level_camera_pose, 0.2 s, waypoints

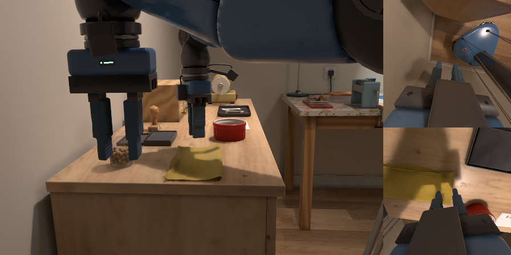R 7 190 794, 0 100 -4, -24 4 97, 27. L -94 117 412, 0 100 0, 100 0 -7, 27. Camera 236, -1 22 98, 100 3 0
R502547449500600496476504597027 L477529353500600500600500493027

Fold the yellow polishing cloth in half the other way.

R504550449500600494495506600027 L475528338499600499600501493027
